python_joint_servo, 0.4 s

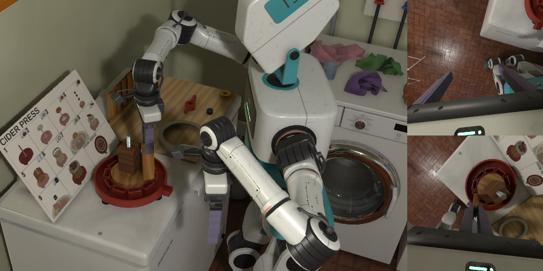R joints 110 7 -93 83 -70 93 60, 432 24 216, -1 -1 -100, 27 -96 0, 11. L joints 153 82 -117 130 -60 111 -128, 270 340 259, 0 0 -100, 0 -100 0, 128. Torso joints 377. Base. Camera 377 1271 1243, -6 -78 -62, -100 5 5
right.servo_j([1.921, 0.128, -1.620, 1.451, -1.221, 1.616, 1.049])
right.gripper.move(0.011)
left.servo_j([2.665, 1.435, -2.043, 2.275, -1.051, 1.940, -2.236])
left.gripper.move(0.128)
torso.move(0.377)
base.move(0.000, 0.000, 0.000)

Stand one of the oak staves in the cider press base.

right.servo_j([1.876, 0.026, -1.653, 1.237, -1.265, 1.600, 0.977])
right.gripper.move(0.000)
left.servo_j([2.665, 1.436, -2.043, 2.275, -1.051, 1.940, -2.236])
